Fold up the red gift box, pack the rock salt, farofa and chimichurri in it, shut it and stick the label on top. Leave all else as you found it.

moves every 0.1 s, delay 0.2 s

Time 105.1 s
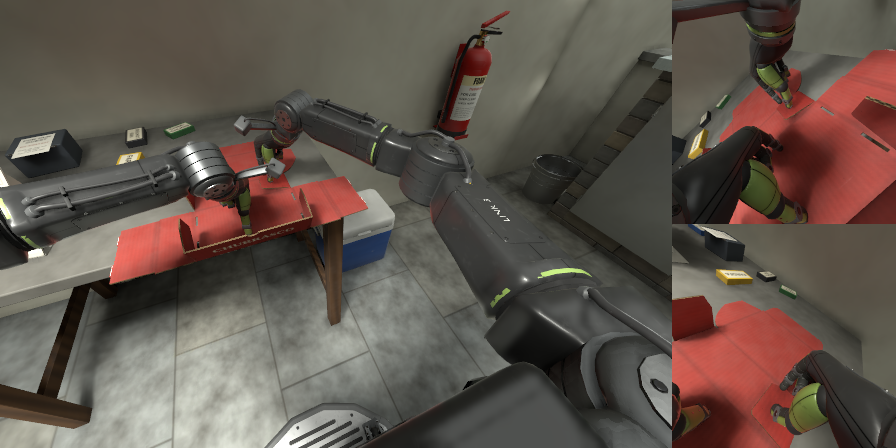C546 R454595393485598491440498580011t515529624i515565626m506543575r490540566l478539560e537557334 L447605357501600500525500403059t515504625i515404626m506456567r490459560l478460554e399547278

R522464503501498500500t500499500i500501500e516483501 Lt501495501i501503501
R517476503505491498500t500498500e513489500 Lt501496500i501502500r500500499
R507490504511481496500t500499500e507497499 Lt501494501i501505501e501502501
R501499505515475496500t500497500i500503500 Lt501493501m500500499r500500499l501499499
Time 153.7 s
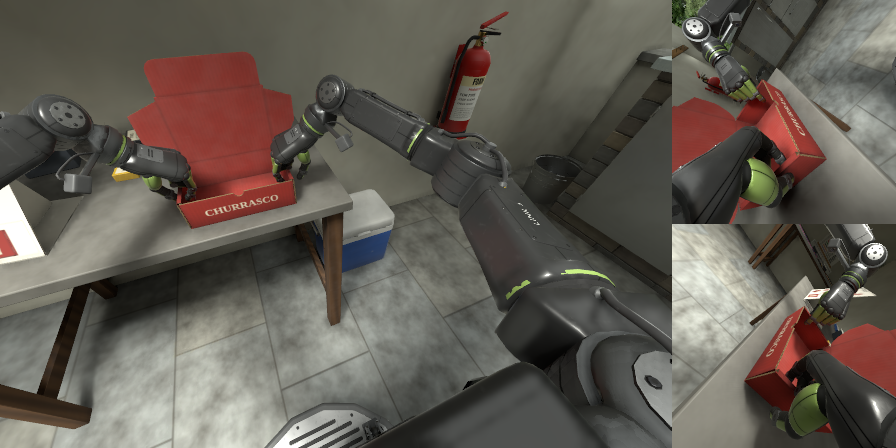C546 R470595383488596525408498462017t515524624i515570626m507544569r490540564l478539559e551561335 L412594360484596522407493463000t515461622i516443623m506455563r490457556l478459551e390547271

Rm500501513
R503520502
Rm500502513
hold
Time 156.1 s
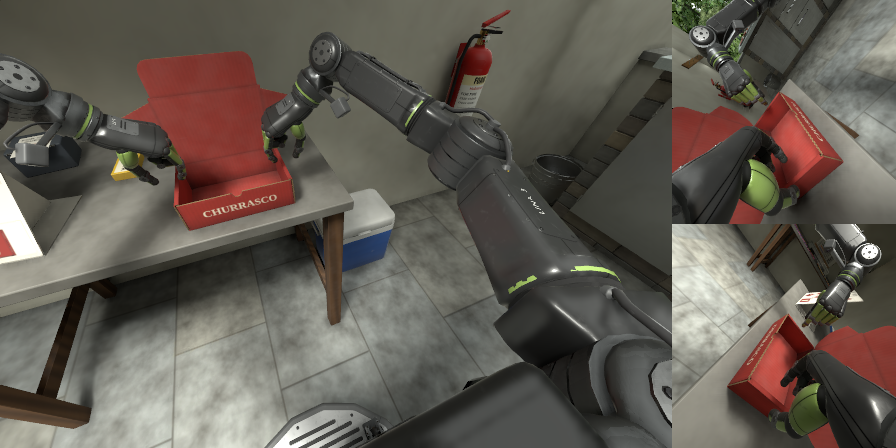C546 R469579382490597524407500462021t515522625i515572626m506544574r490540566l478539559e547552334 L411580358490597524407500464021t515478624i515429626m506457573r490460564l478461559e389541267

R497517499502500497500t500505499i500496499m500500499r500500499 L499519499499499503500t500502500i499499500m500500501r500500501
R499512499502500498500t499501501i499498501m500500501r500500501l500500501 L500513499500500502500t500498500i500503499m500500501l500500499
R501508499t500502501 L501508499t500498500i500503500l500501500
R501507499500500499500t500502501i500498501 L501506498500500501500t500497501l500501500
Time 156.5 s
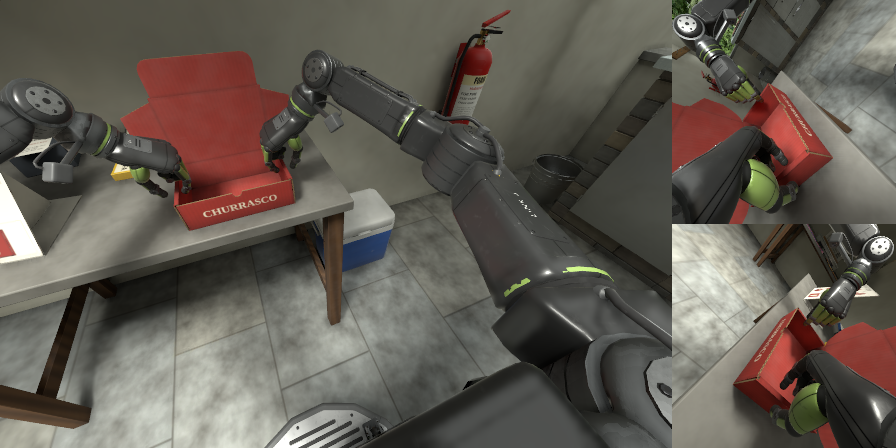C546 R467588382495596526408506461011t515528624i515565625m506544573r490540565l479539559e546555334 L411589358485597522408494462014t515474624i515433625m506456574r490460566l479461559e389544267

R501505499t500505500i500496500 L500504499t500497501i500502501l500500501
R500502499t500505499i500494499 L500502499t500497500i500504500
R500500499t500501500i500498500 Li500502499
Rt500501500 Lt500493498i501507498m500500499r500500499l501500499
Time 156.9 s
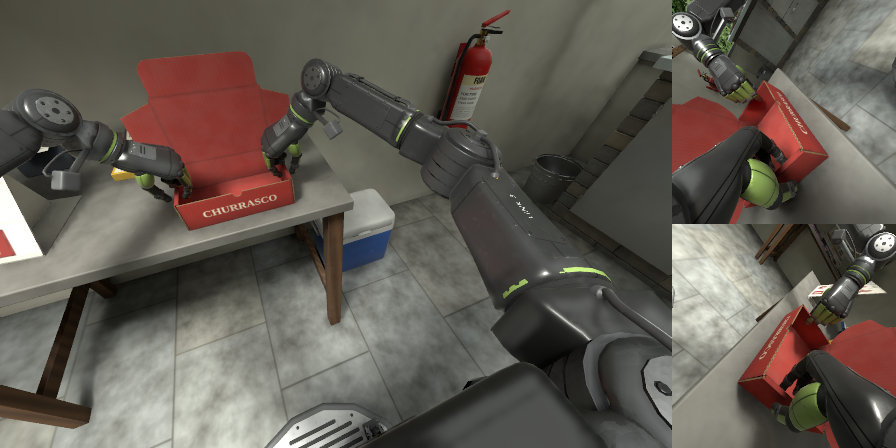C546 R467590382496596526408507461006t515531624i515562626m506544574r490540566l479539560e546556334 L411592358484596521408493462009t515470625i515436626m506456574r490460566l478461560e388545267

Lt501489497i502511497m500500497r500500497l501500497
Rt500502499i500497499
Rt500506498i501492497m500500499r500500499l500500499 Lt500492497i501509497m500500497r500500497l501500497
R501499499t501510497i502487496m500500497r500500497l501500497 Lt500491497i501509496m500500497r500500497l501500497
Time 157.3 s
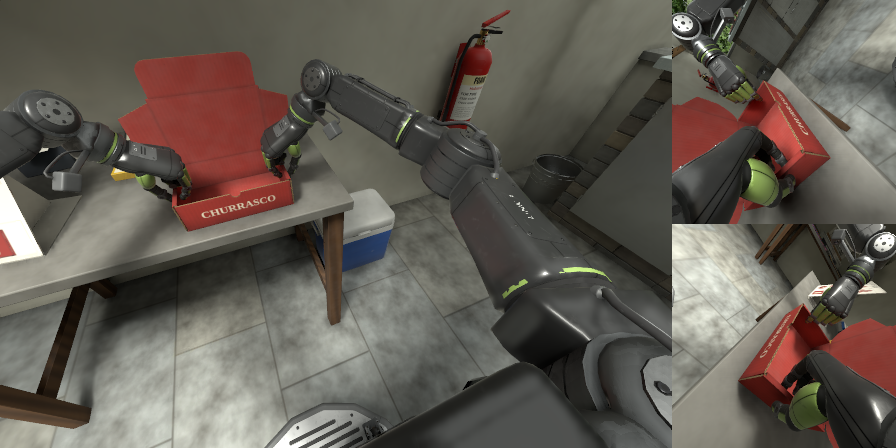C546 R467590382496596526408507461005t515533624i515562626m506544574r490540566l479539560e545556334 L411592358484596521408493462000t516464623i516442624m506456572r490460564l479461558e388545267

Rt501512496i502485495 L500499499i502510496m500500497
Ri502487496m500500497r500500497l501500497 Lt501492498m500500497r500500497l500500498
Rt501509497m500500497r500500497l501500497 Lm500500497l500500498
Rm500500497r500500497 Lm500500497r500499497l500499498
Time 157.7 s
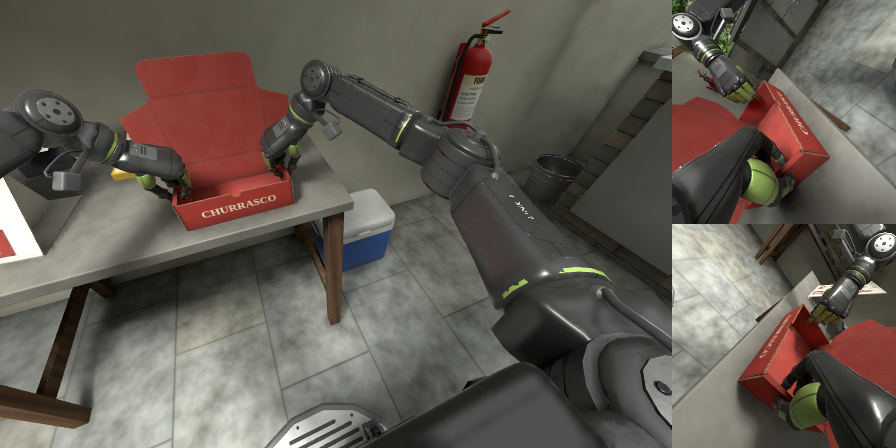C546 R467590382496596526408506461000t515538623i516558625m507544571r490540563l479539557e545556334 L411592358484596522408494462000t516462623i517442624m507456568r490460560l479461554e388545267

Rm500500497r500500497l500500498 Lm500500497l500499498
R504499501m500500497r500500497l500500498 L503499500
R509499503 L508499502m500499498r500499499l500499499
R517498505m500500497r500501498l500501498 L515499505
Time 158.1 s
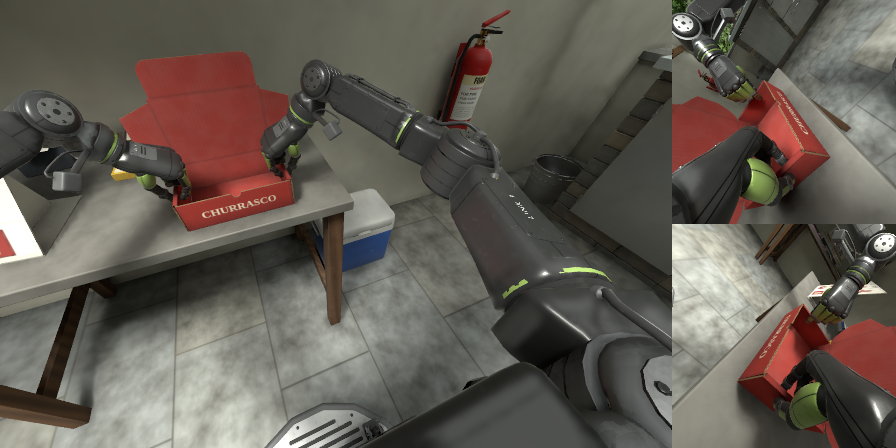C546 R467590382496596526408506461000t515538623i516558625m507544568r491540559l479539554e546556334 L411592358484596522408494462000t516462623i517442624m507456565r490460558l479460552e388546267

R525498508 L523499509
R530499510m500500497r499501499l500501499 L529499511r499499499l500499499e517495516
R532499512e516498499 L531499511
R531499511m500501498r499501499l500501499 L529499511500501501500
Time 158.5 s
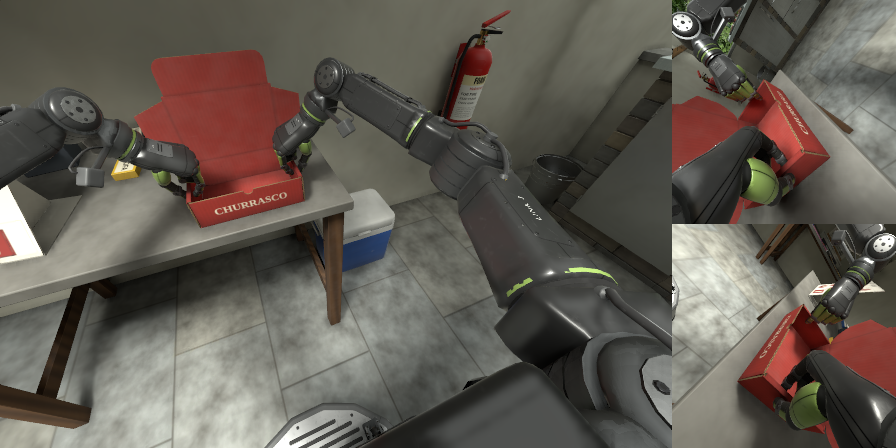C546 R476590386496596526408506461000t515538623i516558625m507544564r490540557l479540552e551557334 L420592362484596521408493462000t516462623i517442624m507455563r490459557l478459551e393544272

R527498509500501499500 L526499509i501511496r500498499
R521499507 L520499507
R513499504r500502499l500501500 L511499504
R506499501t500504499i501494498r500501500 L505498501
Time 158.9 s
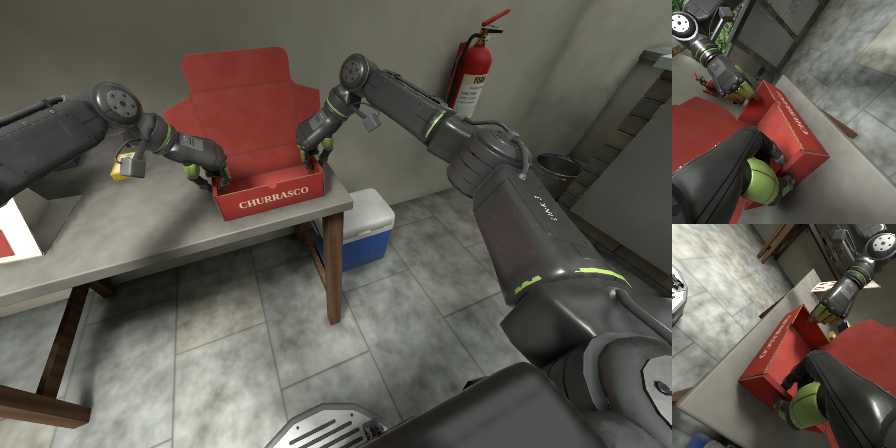C546 R488590390496596526408507462000t515538623i516558625m507545562r490541556l478541551e556556333 L431592367484596521407492463000t516462623i516442624m507455563r490457556l478458551e400544277

Rt500499500i500499500r500499500l500499500
R501498499t500498500i500502500l500499500 Lt501496499i501506499
R500498499t500497500i500503500 Lt500499500i500500501
Rt500498500 Lt500501500i500499500
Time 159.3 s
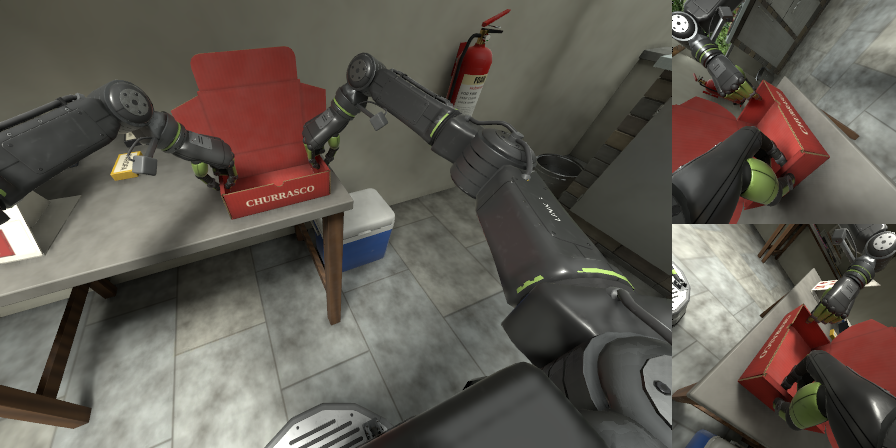C546 R489590391496597526408507462001t515536623i516560626m507545562r490541556l478541551e557556333 L433591367484596521407492463000t516462623i516442624m507455563r490457555l478458551e401544278

Rt500499500 Lt500501500
hold
hold
R500494498500500501500t500495501i499503500m500499504r500500503l500500503 L500494499500500499500t500503500i500497500
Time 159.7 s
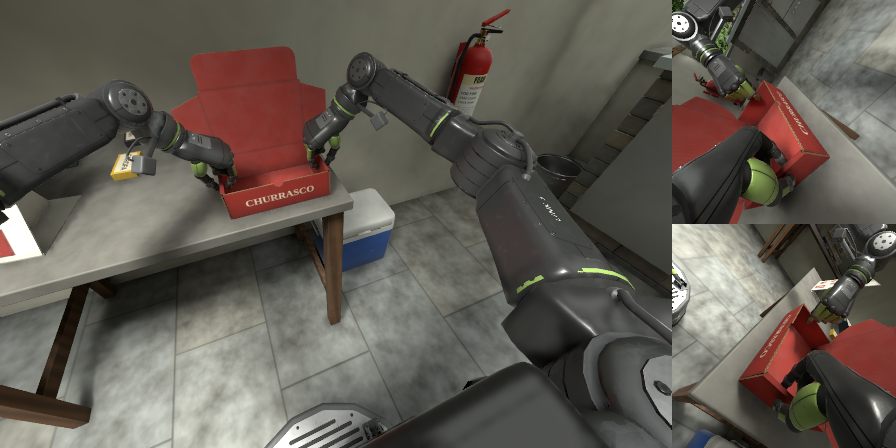C546 R489590391497596526408507462004t515535623i516562625m507545562r490541556l478541551e557556333 L433591367484596521407493463001t515464623i516440625m507455563r490457555l478458551e401544278

R500486499500500502500t500494501i499504500r500499504l501499503 L499486498501500497500
R500477499499500504500t500492501i499506500m500499508r500500507l501499506 L499477498502500496500t500508500i500494500m500501503r500502502l500501502
R500470499498500505500t500494501r500500505 L499471498502500496500t500508501m500502504r500501504l500501503
R500474498498500504500r500499503 L499474498502500496500t500507501i499496501m500502507r500502507l501502506
R500486499t500498500i500501500m499500502r500500502l500500502 L499487498i499497501m500500506l500501504
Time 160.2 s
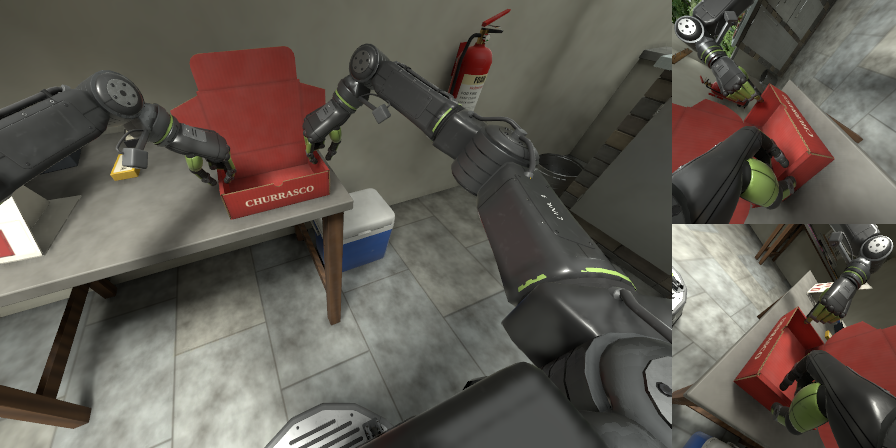C546 R489585391493596525407504462011t515529624i515566625m507544567r490540561l478540555e557554333 L433586367487597523407496463007t515468623i516436625m507455564r490457556l478458551e400542277

Rm499500502r500500502 L500497499m500500503r500500504l500500502
Rm500500502 Lt500501500m500500502r500500502l500500502
Rm500500502r500500501l501500501 L500499499m500500502r500500502
R504498492t500497500i500502500m500500502 L495491491500498499500t500503500i500497500r500500502e492493492
